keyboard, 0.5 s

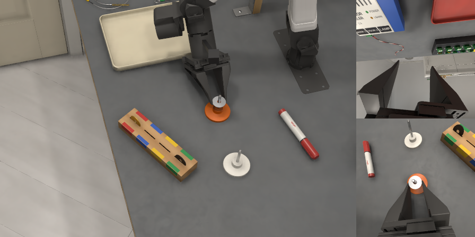R 131 1065 751, 22 77 -60, -95 2 -32, 29. L 273 985 259, -65 74 -16, 3 -18 -98, 75. Camera 1106, 3 84 55, 100 -4 0

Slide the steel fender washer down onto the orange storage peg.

R> d1 f18 i1 e1 j1 x2
